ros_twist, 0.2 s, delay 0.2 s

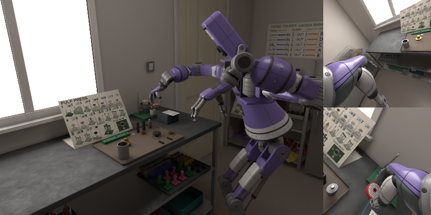R 539 -361 150, 0 0 -100, 81 -58 -1, 43, tips 14 15 125, 24 73 125, 6 72 125, -10 41 59. L 329 452 322, 0 0 -100, -100 -9 0, 96, tips 15 12 123, 21 -106 124, 4 -106 125, -13 -107 122. Base. Camera 518 1264 611, -1 -96 -29, -100 2 -3

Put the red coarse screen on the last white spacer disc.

right_twist: {linear: {x: 0.091, y: -0.211, z: 0.044}, angular: {x: -0.01, y: 0.00, z: -0.33}}
right_gripper: {position: 0.028}
right_thumb: {thumb_x: 0.009, thumb_y: 0.000, thumb_z: -0.003}
right_index: {index_x: 0.000, index_y: 0.000, index_z: 0.000}
right_middle: {middle_x: 0.000, middle_y: -0.005, middle_z: -0.001}
right_ring: {ring_x: 0.000, ring_y: 0.000, ring_z: 0.000}
left_twist: {linear: {x: 0.000, y: 0.000, z: 0.000}, angular: {x: 0.00, y: 0.00, z: 0.00}}
left_gripper: {position: 0.096}
left_thumb: {thumb_x: 0.000, thumb_y: 0.000, thumb_z: 0.000}
left_index: {index_x: 0.000, index_y: 0.000, index_z: 0.000}
left_middle: {middle_x: 0.000, middle_y: 0.000, middle_z: 0.000}
left_ring: {ring_x: 0.000, ring_y: 0.000, ring_z: 0.000}
cmd_vel: {linear: {x: 0.000, y: 0.000}, angular: {z: 0.00}}
